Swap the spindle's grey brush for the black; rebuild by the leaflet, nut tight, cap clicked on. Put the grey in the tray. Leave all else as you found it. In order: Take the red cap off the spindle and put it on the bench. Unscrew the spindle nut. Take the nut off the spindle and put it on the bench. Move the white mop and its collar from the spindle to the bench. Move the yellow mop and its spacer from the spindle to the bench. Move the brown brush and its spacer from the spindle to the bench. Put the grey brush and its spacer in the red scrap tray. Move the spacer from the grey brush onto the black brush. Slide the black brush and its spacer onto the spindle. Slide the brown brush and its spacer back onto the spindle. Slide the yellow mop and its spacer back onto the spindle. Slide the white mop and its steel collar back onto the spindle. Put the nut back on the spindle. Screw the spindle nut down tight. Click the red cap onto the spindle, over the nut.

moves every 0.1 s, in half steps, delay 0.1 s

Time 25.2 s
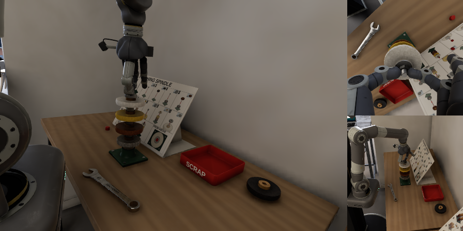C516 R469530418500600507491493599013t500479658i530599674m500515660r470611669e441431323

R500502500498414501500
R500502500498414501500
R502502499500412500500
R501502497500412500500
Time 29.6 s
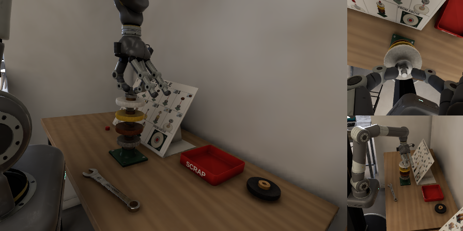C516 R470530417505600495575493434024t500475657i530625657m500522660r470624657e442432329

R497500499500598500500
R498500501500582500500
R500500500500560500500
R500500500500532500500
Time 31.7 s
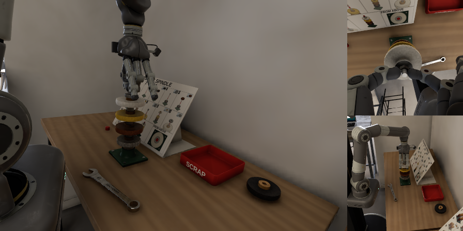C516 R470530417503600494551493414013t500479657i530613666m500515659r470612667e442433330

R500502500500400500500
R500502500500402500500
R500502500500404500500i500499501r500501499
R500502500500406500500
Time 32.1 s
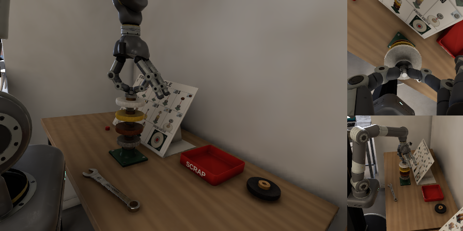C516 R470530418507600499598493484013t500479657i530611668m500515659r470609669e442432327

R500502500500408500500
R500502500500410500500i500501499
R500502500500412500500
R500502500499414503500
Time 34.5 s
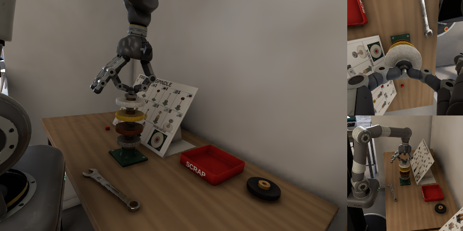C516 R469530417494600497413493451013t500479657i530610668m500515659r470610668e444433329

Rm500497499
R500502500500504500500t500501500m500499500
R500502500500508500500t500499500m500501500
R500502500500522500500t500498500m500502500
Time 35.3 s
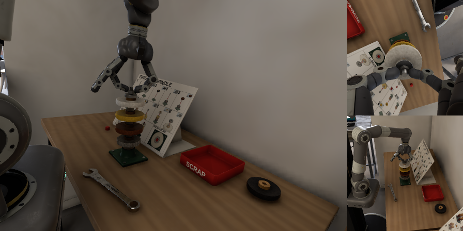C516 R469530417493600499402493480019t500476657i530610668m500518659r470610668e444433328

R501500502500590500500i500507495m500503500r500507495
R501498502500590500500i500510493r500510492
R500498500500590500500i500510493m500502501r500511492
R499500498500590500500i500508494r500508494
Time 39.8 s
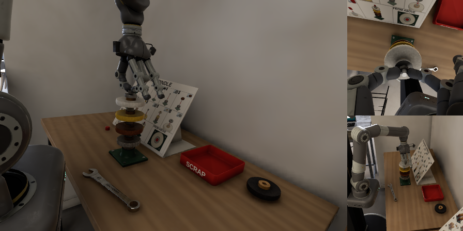C516 R470530417505600496580493440013t500479658i530607670m500515659r470612667e442432328

R500502500500404500500r500494504
R500502500500406500500
R500502500500408500500t500504498r500498501
R500502500500410500500r500499500
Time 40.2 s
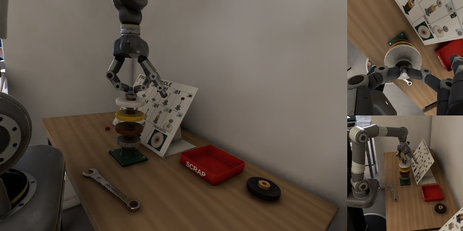C516 R470530418507600501599493511013t500479658i530603672m500515659r470607671e441432326

R500502500500410500500
R500502500500412500500r500497501
R500502500500412500500r500496502
R500502500500412500500
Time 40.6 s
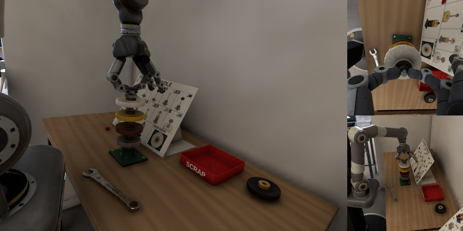C516 R470530418505600505569493572013t500479658i530602673m500515659r470605671e441432324

R499502498500414500500
R499502498500416500500
R500502500498416501500
R500502500498414501500
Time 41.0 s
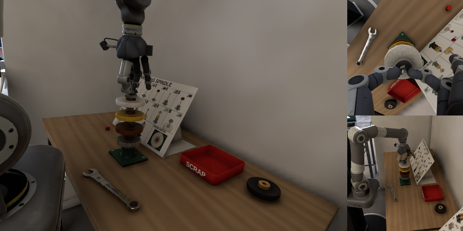C516 R469530418501600507508493599013t500479658i530602673m500515659r470602673e441431323

R500502500500414500500
R500502500500416500500
R500502500500414500500
R500502500500412500500
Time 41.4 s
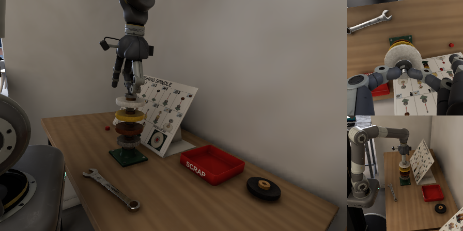C516 R469530418497600506445493583013t500479658i530602673m500515659r470602673e442432324

R499502498498412501500
R502502499498410501500e502502516
R502502499500410500500
R499502498500408500500
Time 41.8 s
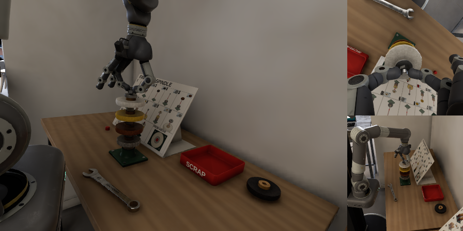C516 R469530418493600502404493529013t500479657i530602673m500516659r470602673e443432327

R499502498500412500500
R500502500500424500500
R500502500500442500500
R500502500498470501500
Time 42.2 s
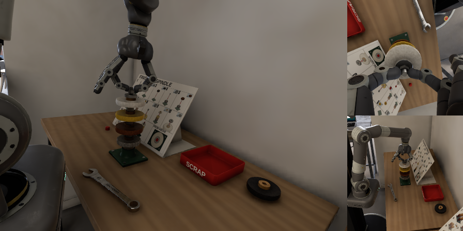C516 R469530417493600498407493464013t500479657i530602673m500515659r470602673e444432329

hold
hold
R500502500500504500500t500503499m500496498
R500502500500510500500t500501500m500499500
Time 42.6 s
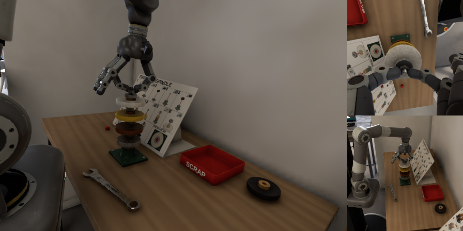C516 R469530417494600496413493451013t500479657i530602673m500515659r470602673e444433330

R500502500500524500500t500499500m500501500
R500502500500542500500t500497500m500502500
R500500500500568500500t500496500m500504500
R498500501500586500500t500496500m500504500
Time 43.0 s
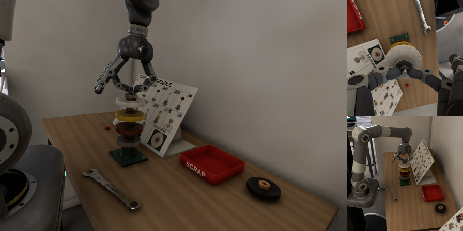C516 R469530417493600498406493468015t500478657i530602673m500517659r470602673e444433329

R500500500500592500500
R501500502500590500500t500499500i500507496m500503500r500507496
R501498502500590500500i500512492r500512492
R500498500500590500500i500515490m500501501r500515490
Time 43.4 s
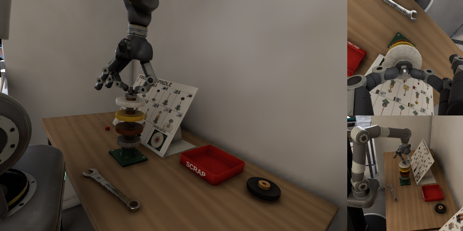C516 R469530418493600502407493535023t500475657i530604672m500521659r470603672e443432327

R500498500500588500500i500513490m500501501r500513491
R502500499500586500500i500510492r500509493
R500500500500586500500i500506495r500506495
R500498500500586500500i500504497r500504496
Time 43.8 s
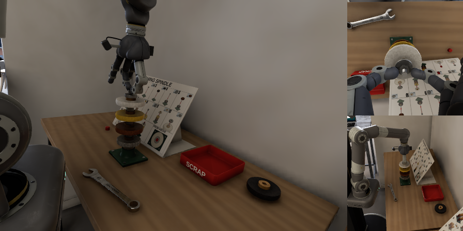C516 R469530418496600505443493582024t500475657i530619661m500522660r470619662e442432324

R502498499500584500500
R502500499500584500500r500502499
R500500500500586500500
R500500500500586500500
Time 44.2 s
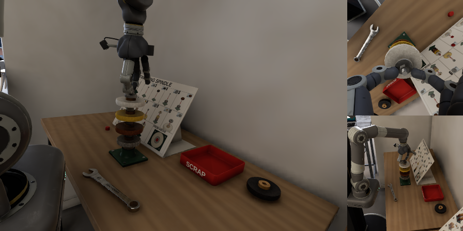C516 R470530418501600507515493599024t500475657i530625657m500522660r470624657e441431323

R502500499500586500500
R502500499500588500500
R499500498499588498500
R499500498500588500500
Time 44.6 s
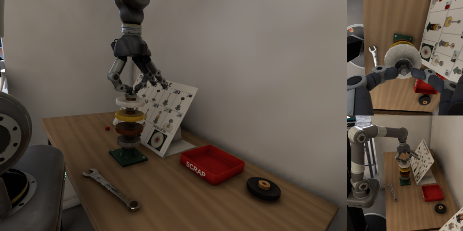C516 R470529418504600505568493573024t500475657i530624657m500522660r470625657e441431324

R500498500500590500500
R500498500500592500500
R500500500500592500500
R499500498500594500500
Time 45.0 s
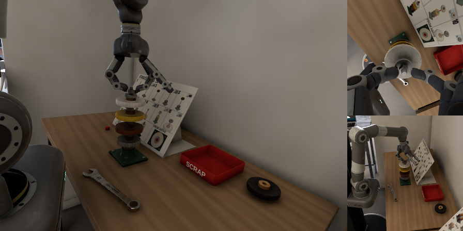C516 R470529418507600500600493503024t500475657i530624657m500522660r470625657e441432326

R499500498500598500500
R499500498500598500500
R499500498500598500500
R499500498500598500500
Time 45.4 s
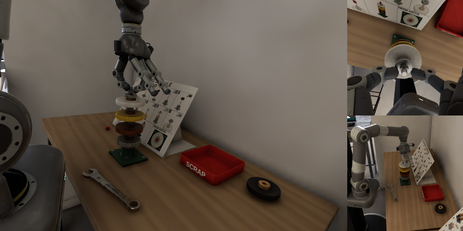C516 R470529417505600496575493434024t500475657i530624657m500522660r470625657e442432328

R500498500500598500500
R500498500500582500500
R500500500500560500500
R500500500500532500500
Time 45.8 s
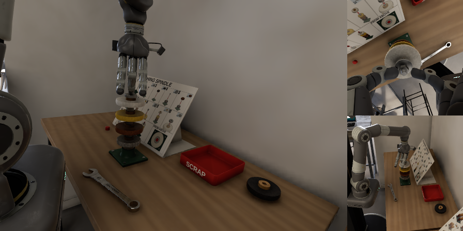C516 R469529417501600493513493401024t500475657i530624657m500522660r470625657e443433330

R500500500
R500500500500500500500
hold
R500500500500500500500t500504500m500496500
R499500498500508500500t500505500m500495500
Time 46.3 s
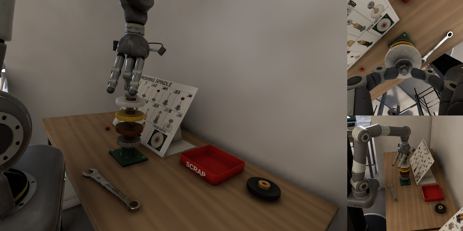C516 R469529417500600493498493400024t500475657i530624657m500522660r470625657e443433331

R499500498500514500500m500495500
R500498500500510500500t500504500m500495500
Rt500498500m500495500
Rm500495500
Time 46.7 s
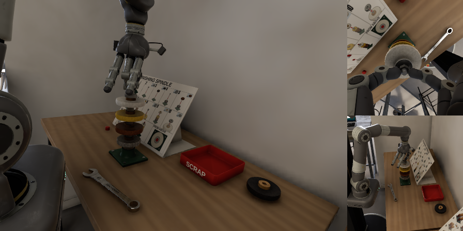C516 R469529417499600493491493401013t500479658i530624657m500516660r470625657e443433331

Rt500499500m500499500
Rt500503499i500498501m500497498r500499501
R500502500500496500500t500504499i500496504m500496497r500496503
R502502499500476500500t500504499i500493506m500495498r500495505
R502500499500452500500i500492506m500495498r500495505
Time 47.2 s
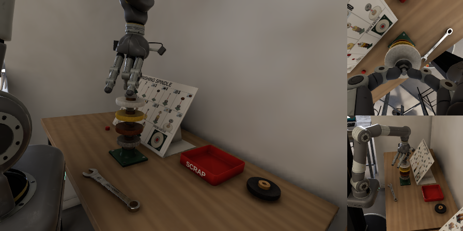C516 R469529417500600493495493400012t500479657i530622659m500514660r470622660e443433330

R502500499500426500500t500504498i500493505m500494497r500492506
R503502501500406500500t500505498i500493505m500493496r500494505
R501502502500398500500i500492505m500492496r500496503
R500500500500398500500t500506498i500492505m500491496r500499500
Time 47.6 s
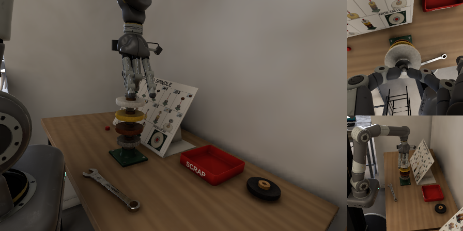C516 R470529417503600494554493416012t500479658i530612667m500514660r470612667e443433330

R500500500500400500500i500492505m500490495r500498501
R500502500499402498500t500507497i500492505r500495503
R500502500500402500500i500492505r500492505
R500502500500404500500
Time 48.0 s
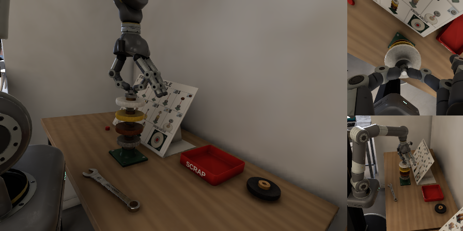C516 R470529417507600498597493478012t500479658i530602673m500514660r470609669e442432327

R500502500500406500500i500496502r500493504
R500502500500408500500
R500502500500408500500r500496502
R500502500500410500500i500499500r500496502
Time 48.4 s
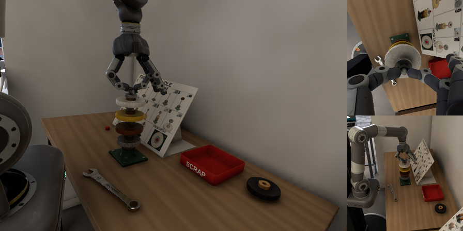C516 R470529418506600503587493549012t500479658i530597676m500514660r470601674e441432324

R500502500500412500500
R500502500500412500500i500498500r500497501
R500502500500414500500
R500502500500414500500r500497501
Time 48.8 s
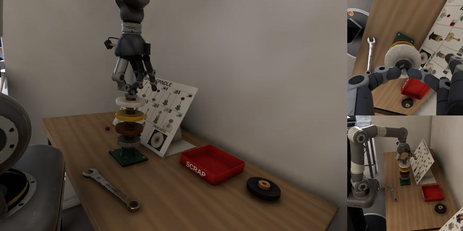C516 R469529418503600507535493593012t500479658i530595676m500514660r470597675e441431323

R499502498500412500500
R499502498500412500500
R499502498498414501500
R499502498498414501500
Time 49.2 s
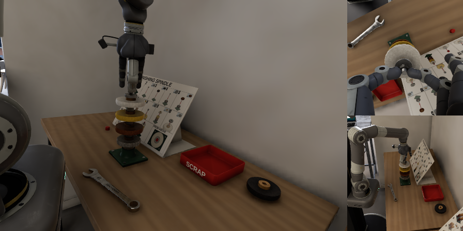C516 R469529418498600507468493595012t500480658i530594676m500515660r470595676e441431323

R500502500500414500500
R499502498500412500500
R499502498500410500500
R499502498500408500500e502502516
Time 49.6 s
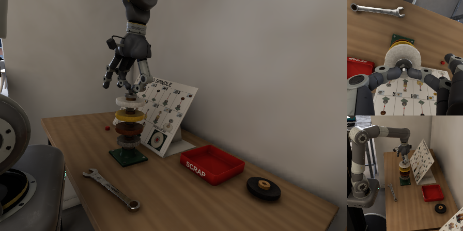C516 R469529418495600505421493561012t500480658i530594676m500515660r470595676e443432325

R501502497498408501500
R500502500498412501500
R502502499500424500500
R499502498500438500500
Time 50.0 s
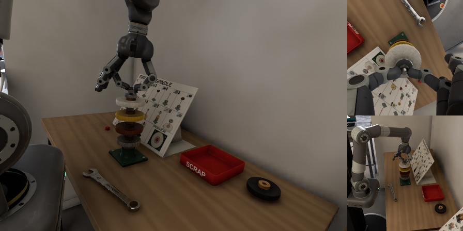C516 R469529418493600499400493495012t500480658i530594676m500515660r470595676e444432328

R500502500500466500500
R500502500500490500500
hold
hold
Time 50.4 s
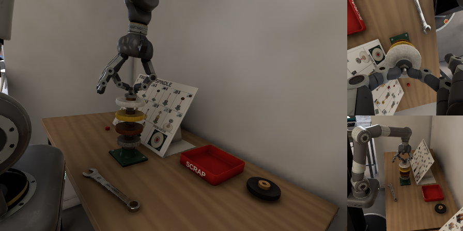C516 R469529417494600498407493465012t500480658i530594676m500515660r470595676e444432329

R500494500t500505497m500491495
R500486500m500491496
R500480500t500504498m500492496
R500480500
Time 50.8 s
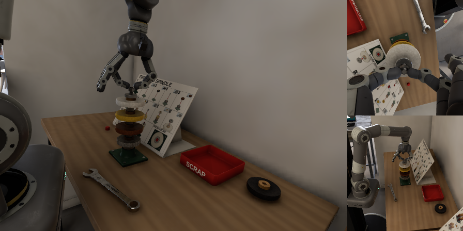C516 R469527417493600498406493466011t500480658i530594676m500514660r470595676e444432328

R500478500m500493496
R497476497500502500500
R486476484500510500500
R468482467500520500500m500493497
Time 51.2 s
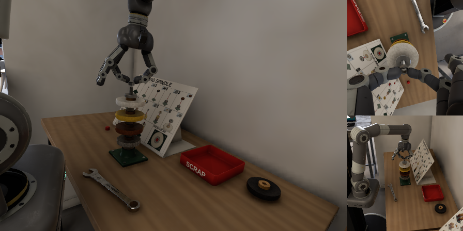C516 R468522417493600498406493467011t500480658i530594676m500514660r470595676e443432327

R444504453500538500500
R424530450498552501500
R422550467498560501500
R430564490500564500500
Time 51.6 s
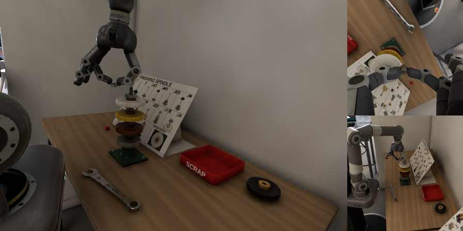C516 R455525407493600500400493499011t500480658i530594676m500514661r470595676e437430316

R441570507500566500500
R451572518501566502500
R459574528501564502500
R468576533501564502500
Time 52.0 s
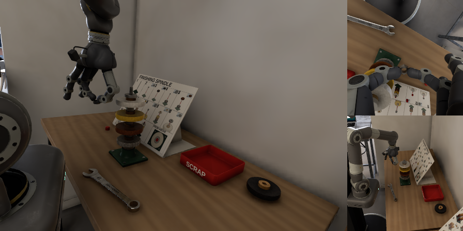C516 R443539409494600503410494543011t500480658i530594676m500514661r470595676e436430317

R473576536503566501500
R477580536502566499500
R481586535502566499500
R484592536503564501500
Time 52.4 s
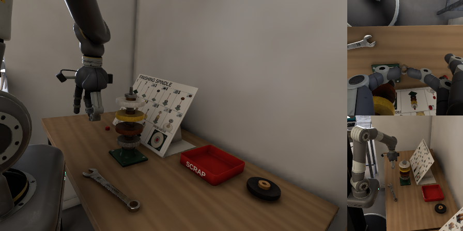C516 R436558417497600505447494585011t500480658i530594676m500514661r470595676e440432330

R487600533503562501500e501528583
R491604527502558499500
R496588517502542499500
R501564508503524501500
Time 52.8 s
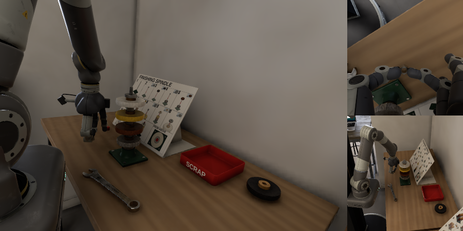C516 R433580423499600505490495599011t500480658i530594676m500514661r470595676e441439350

R503542501503512501500
R503528501
R500514500
hold
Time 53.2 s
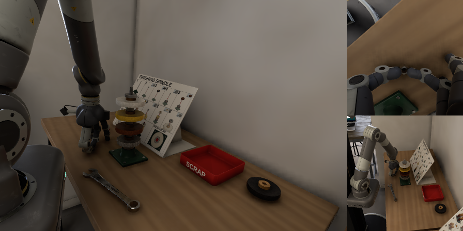C516 R434589424499600507499493600011t500480658i530595676m500514661r470595676e441443358

hold
hold
R500504500t500503498m500495497
R501506502t500501499m500498499
Rt500499500m500501500r500499500
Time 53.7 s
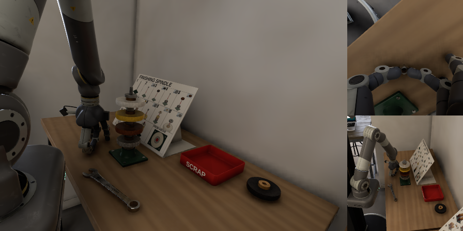C516 R434589424499600508499492600011t500480658i530595676m500514661r470596676e440443357

Rt500498500m500502500r500499500
Rt500496500m500504500r500501500
R500500500t500495500m500505500r500500501
R500482500t500489500i500511494m500513500r500507496
R500456500t500485504i500517491m500520504r500516491
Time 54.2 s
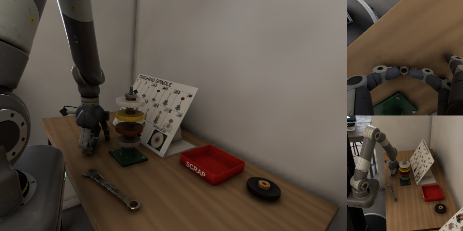C516 R434589424499600508499492600020t500475658i530595675m500519661r470597676e440443357

R504424500t500483512i500523486m500525516r500525484
R508400499497500499500t500474517i500515490m500526516
R518384497496500500500t500472513i500511492m500521509r500511491
R528378496t500478507i500507494m500518504
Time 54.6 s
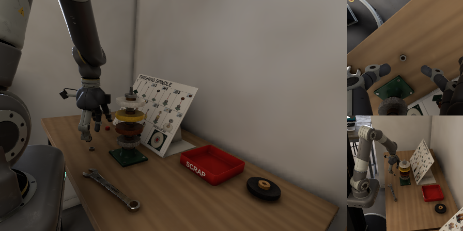C516 R435570424500600507498493600075t500451672i530618662m500549676r470621660e440438347

R543378495494500500500t500488502i500505496m500512501r500503497
R555384492r500503497
R567392490494500500500t500499499
R576398487493500498500
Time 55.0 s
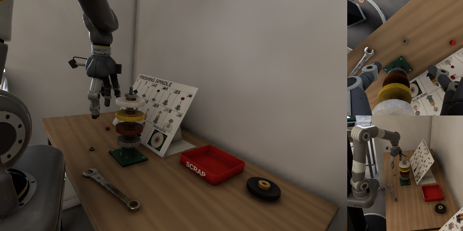C516 R443547423500600505498495600105t500435676i530624657m500563678r470620661e440433331

R587412487493500498500r500503497
R589430488
R579462488r500503497
R558494489496500500500r500506494
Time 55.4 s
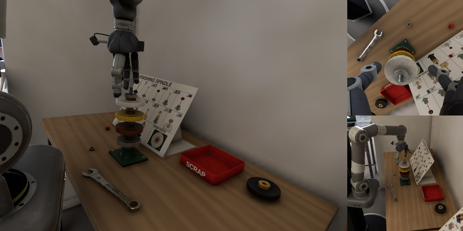C516 R463526419500600502498498600107t500434676i530624657m500564678r470618663e441432325

R532526494
R513550500
R504552499
R500540500
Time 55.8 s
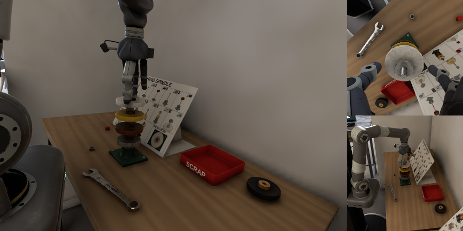C516 R469532418500600499498501600107t500434676i530624657m500564678r470619662e443432328

R500522500
R500506500
hold
hold
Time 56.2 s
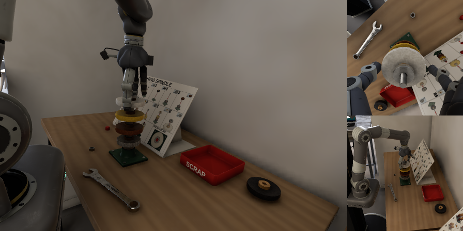C516 R469537418500600500498500600107t500434676i530624657m500564678r470619662e443433330

Rt500504500m500495500
Rt500505500
Rm500495500
Rt500503500m500495500
Rt500502500m500494500
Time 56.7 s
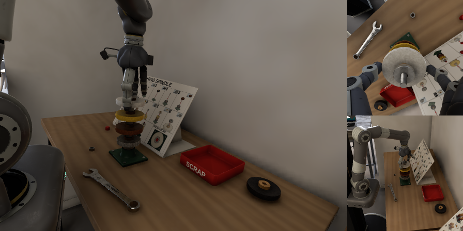C516 R469537418500600500498500600098t500438676i530624657m500559678r470619662e443433330

Rt500502500m500495500
Rt500504500m500495500
Rt500502500
Rt500507501i500495504m500488500r500503498
Rt500512500i500493506m500481498r500499501
Rt500513500i500492506m500480498r500494504
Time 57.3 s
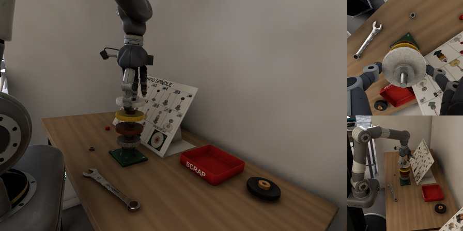C516 R469537418500600500498500600093t500439676i530624657m500554678r470619662e443433330

Rt500516500i500492506m500478498r500491507
R500498500i500492506r500492506
R500492500i500492505r500492505
R500482500t500515499i500492505r500495503
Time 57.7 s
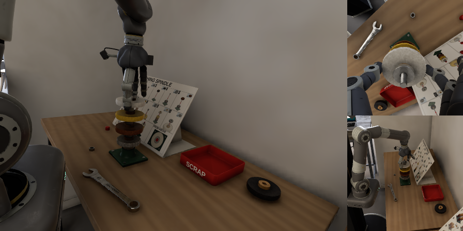C516 R469537418500600500498500600090t500440676i530614665m500553678r470613666e443433330

R500462500i500492505r500496502
R500444500i500492505r500494503
R500432500i500492504r500494503
R500430500i500493504r500494503
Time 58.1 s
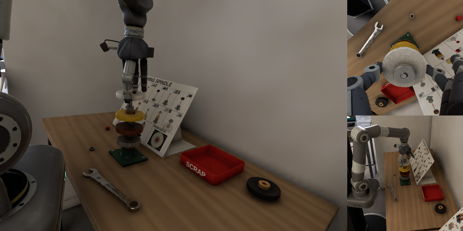C516 R469531418500600500498500600090t500441676i530605671m500553678r470606671e442432327

R498440501500498500500i500494503m500477497r500494503
R490452508500494500500
R473478525498486501500r500496502
R453506541498476501500
